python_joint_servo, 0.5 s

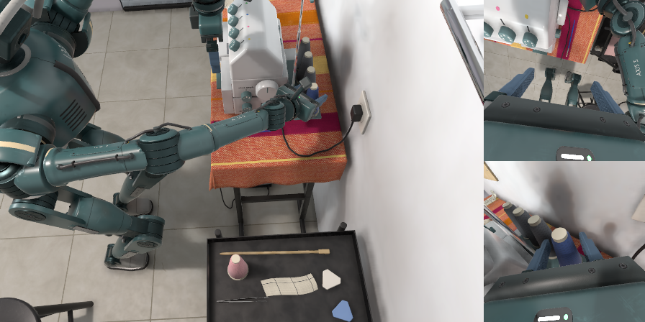R joints 94 -2 -130 40 10 12 -70, 737 74 137, 63 65 -43, 72 -70 0, 56. L joints 129 15 -106 72 -53 97 -126, 477 60 341, 0 0 -100, 0 -100 0, 110. Torso joints 290. Camera 538 -626 1007, -2 49 -87, 100 -4 -4
right.servo_j([1.641, -0.031, -2.262, 0.695, 0.174, 0.212, -1.220])
right.gripper.move(0.056)
left.servo_j([2.248, 0.262, -1.851, 1.260, -0.928, 1.699, -2.195])
left.gripper.move(0.110)
torso.move(0.290)

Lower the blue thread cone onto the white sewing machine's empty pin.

right.servo_j([1.811, 0.183, -2.243, 1.116, 0.160, 0.061, -1.229])
right.gripper.move(0.070)
left.servo_j([2.248, 0.262, -1.851, 1.261, -0.928, 1.698, -2.195])
